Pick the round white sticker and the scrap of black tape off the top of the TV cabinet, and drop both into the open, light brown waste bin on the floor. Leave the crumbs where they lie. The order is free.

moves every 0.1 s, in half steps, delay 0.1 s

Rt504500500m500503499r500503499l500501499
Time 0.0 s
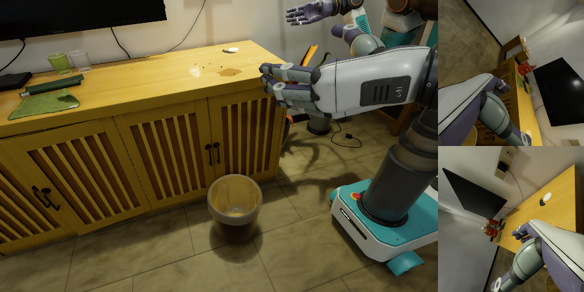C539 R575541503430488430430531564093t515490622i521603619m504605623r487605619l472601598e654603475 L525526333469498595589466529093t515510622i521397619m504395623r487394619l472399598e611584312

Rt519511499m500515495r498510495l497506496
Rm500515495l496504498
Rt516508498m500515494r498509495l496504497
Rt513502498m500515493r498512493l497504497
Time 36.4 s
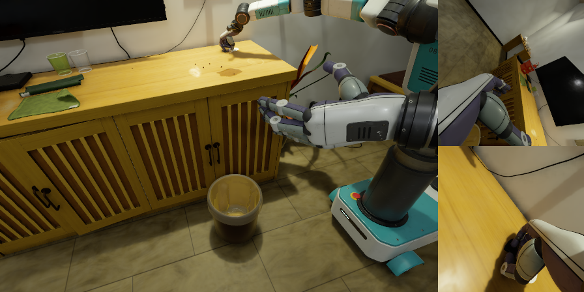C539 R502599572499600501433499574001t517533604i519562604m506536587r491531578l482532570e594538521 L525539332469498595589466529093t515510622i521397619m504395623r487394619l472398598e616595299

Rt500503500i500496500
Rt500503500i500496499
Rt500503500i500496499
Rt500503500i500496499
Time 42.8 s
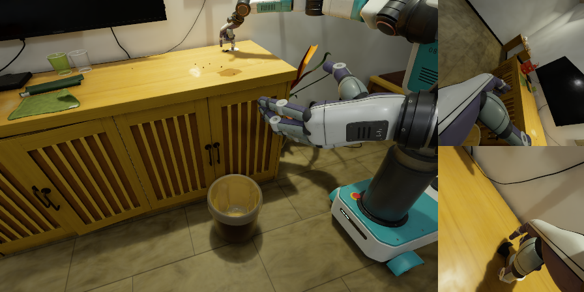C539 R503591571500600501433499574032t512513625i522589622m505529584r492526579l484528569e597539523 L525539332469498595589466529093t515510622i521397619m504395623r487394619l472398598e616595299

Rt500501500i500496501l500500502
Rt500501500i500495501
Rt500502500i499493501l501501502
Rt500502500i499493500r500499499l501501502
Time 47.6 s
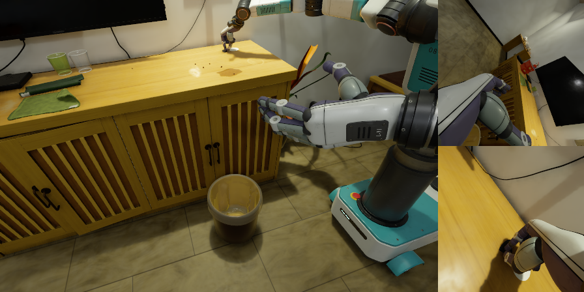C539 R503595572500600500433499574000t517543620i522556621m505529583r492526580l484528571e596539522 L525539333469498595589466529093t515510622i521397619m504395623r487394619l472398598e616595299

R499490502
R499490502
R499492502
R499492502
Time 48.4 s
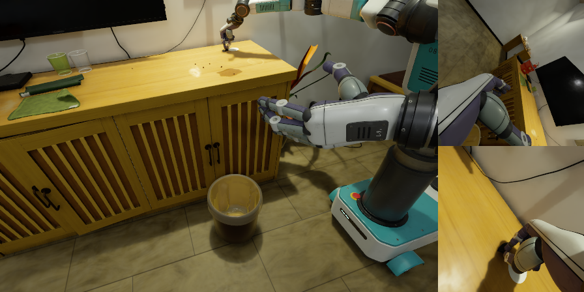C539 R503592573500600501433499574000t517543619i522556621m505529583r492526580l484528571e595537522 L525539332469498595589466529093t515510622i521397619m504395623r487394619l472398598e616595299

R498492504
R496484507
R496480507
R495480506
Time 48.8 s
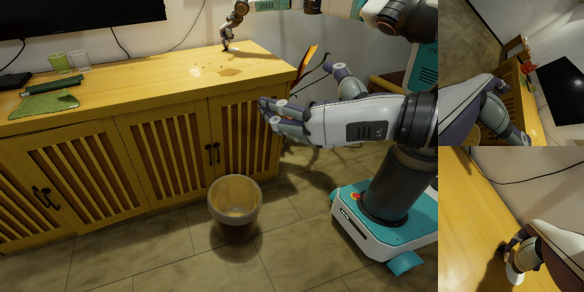C539 R502590574500600500433499574000t517543619i522556621m505529583r492526580l484528571e594537521 L525539332469498595589466529093t515510622i521397619m504395623r487394619l472398598e616595299

R496480507
R496482507
R496480507
R497480505
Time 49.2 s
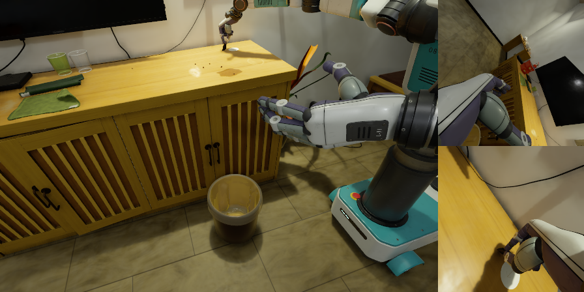C539 R501586576500600500433499574000t517543619i522556621m505529583r492526580l484528571e592534520 L525539333469498595589466529093t515510622i521397619m504395623r487394619l472398598e616595299

R498480504502500501500
R499480502504500505500
R499480502507500508500
R501480503508500506500
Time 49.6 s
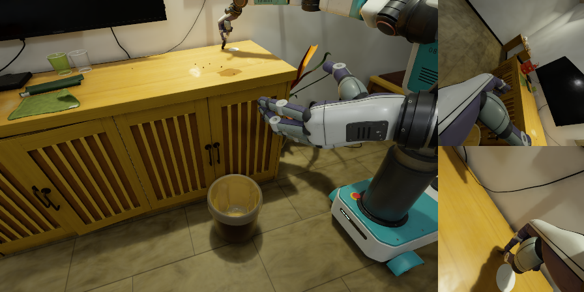C539 R500581576497600503433496574000t517543619i522556621m505529583r492526580l484528571e591534520 L525539332469498595589466529093t515510622i521397619m504395623r487394619l472398598e616595299

R499480502508500506500
R500480500508500506500
R502480501506500505500
R502480501506500505500
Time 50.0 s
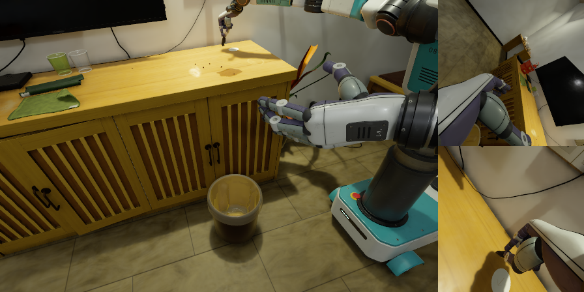C539 R500578577493599508434489574000t517543619i522556621m505529583r492526580l484528571e596536522 L525539332469498595589466529093t515510622i521397619m504395623r487394619l472398598e616595299

R500478500506500505500
R500480500506500505500
R499480502506500505500
R501480503506500505500
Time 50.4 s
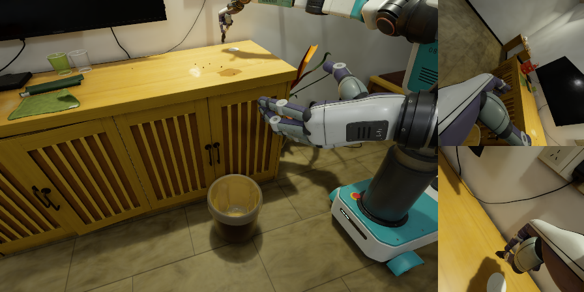C539 R500573577488598513434482573000t517543619i522556621m505529583r492526580l484528571e598539523 L525539332469498595589466529093t515510622i521397619m504395623r487394619l472398598e616595299

R502488501504500505500
hold
hold
hold
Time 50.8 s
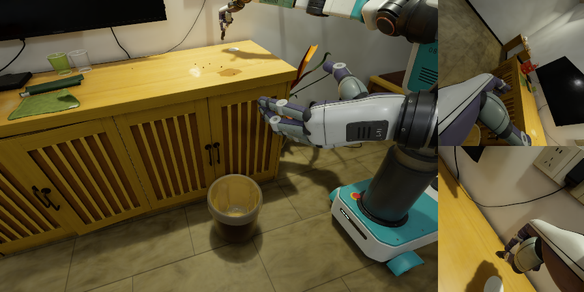C539 R500571578486598516435479573000t517543619i522556621m505529583r492526580l484528571e600540524 L525539333469498595589466529093t515510622i521397619m504395623r487394619l472398598e616595299

hold
hold
hold
hold
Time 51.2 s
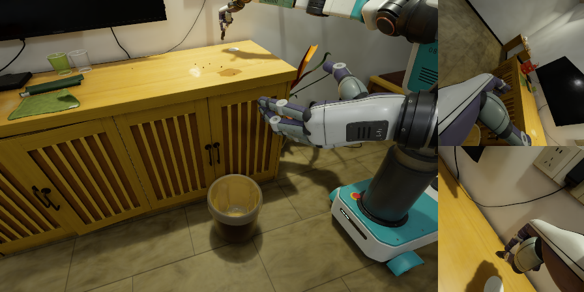C539 R500571578486598516435479573000t517543619i522556621m505529583r492526580l484528571e599540524 L525539332469498595589466529093t515510622i521397619m504395623r487394619l472398598e616595299

hold
Re496508498
hold
Re497506496
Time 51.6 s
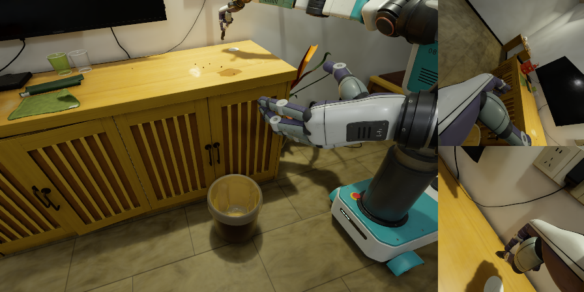C539 R500571578486598516435479573000t517543619i522556621m505529583r492526580l484528571e599541524 L525539332469498595589465529093t515510622i521397619m504395623r487394619l472398598e616595299

R502496501e496514498 Le504498502
Re493520496
Re496520495
Re493518496
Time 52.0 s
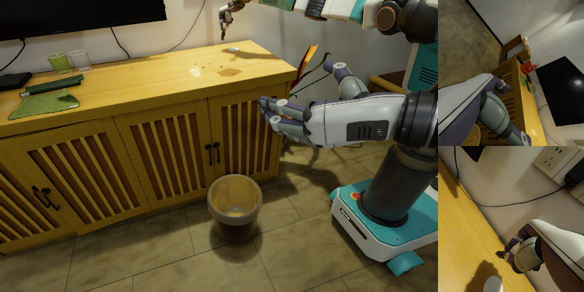C539 R500570578486598516435479573000t517543619i522556621m505529583r492526580l484528571e599544523 L525539333469498595589466529093t515510622i521397619m504395623r487394619l472398598e616595299

Re489524494
Re488530492
Re489530490
Re484532487
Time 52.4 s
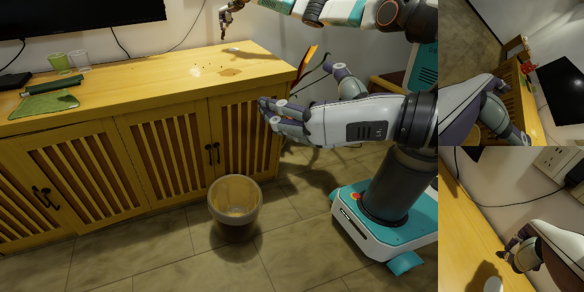C539 R500571578486598516435479573000t517543619i522556621m505529583r492526580l484528571e597549522 L525539333469498595589466529093t515510622i521397619m504395623r487394619l472398598e616595299

Re481532485
R502500501500502500500e479532484
Re480530483
Re476528481
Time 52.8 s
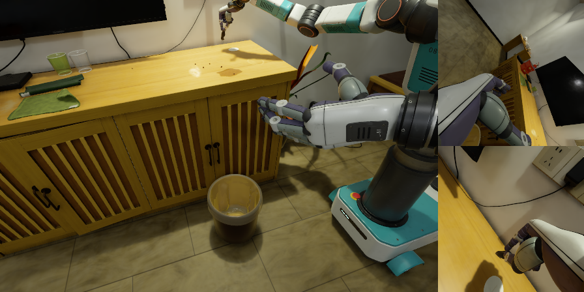C539 R500571578486598516435479573000t517543619i522556621m505529583r492526580l484528571e593556519 L525539332469498595589465529093t515510622i521397619m504395623r487394619l472398598e616595299

R493496492502498501500e478522482
R475494474504494505500e483520485
R457490457507490508500e487516486
R442486443510486512500
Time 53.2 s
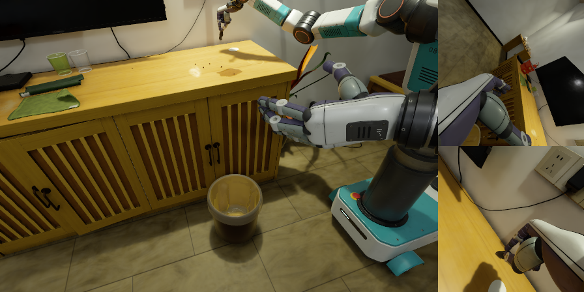C539 R497570575484597517434477571000t517543619i522556621m505529583r492526580l484528571e588562515 L525539333469498595589466529093t515510622i521397619m504395623r487394619l472398598e616594299

R434484432511484514500
R428484426510484516500
R426482426510482516500
R424482425510482516500
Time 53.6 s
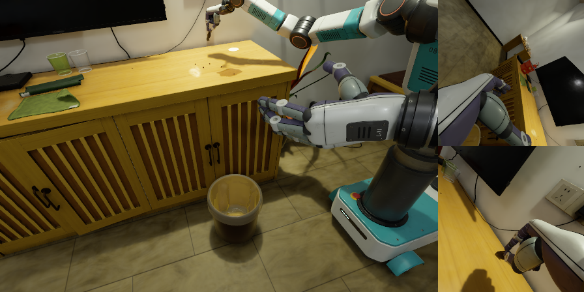C539 R480566559470593522429463560000t517543619i522556621m505529583r492526580l484528571e584565511 L525539333469498595589466529093t515510622i521397619m504395623r487394619l472398598e616594299

R427484424510482516500
R430486423510484516500
R432486418510484516500
R437488413511482514500
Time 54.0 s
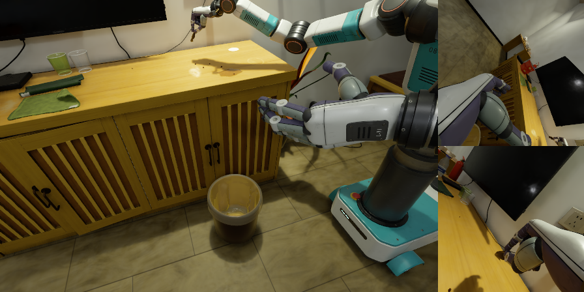C539 R463563541457587524427451547000t517543619i522556621m505529583r492526580l484528571e576568504 L525539333469498595589466529093t515510622i521397619m504395623r487394619l472398598e616594299

R443492410511482514500
R449496406510484516500
R453498404510484516500
R458500402507482513500
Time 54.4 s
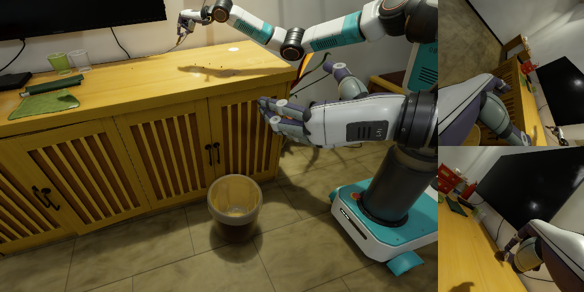C539 R450561521444579524428439533000t517544619i522556621m505529583r492526580l484528571e570572495 L525539332469498595589466529093t515510622i521397619m504395623r487394619l472398598e616594299

R465502398504482509500
R469504398503482506500
R475506397500480504500
R480506395499480506500
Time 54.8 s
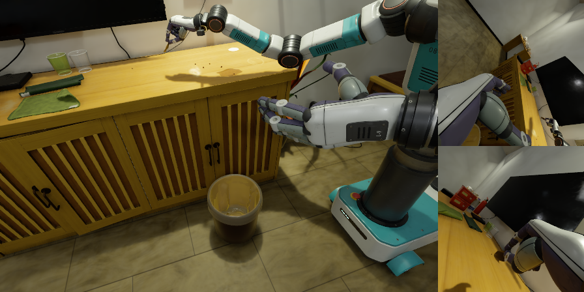C539 R442562498437575519428434521000t517544619i522556621m505529583r492526580l484528571e566576487 L525539332469498595589466529093t515510622i521397619m504395623r487394619l472398598e616594299

R485510395500482504500
R489512395500484504500
R492510394500484504500
R493514395500482504500
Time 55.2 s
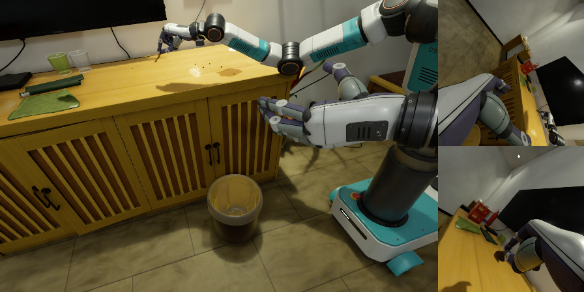C539 R439563477432573511428431513000t517544619i522556621m505529583r492526580l484528571e563580479 L525539332469498595589466529093t515510622i521397619m504395623r487394619l472398598e616594299

R493514395500482504500e494514468
R496518394500484504500e493514465
R498520395500484504500
R500526396500482504500
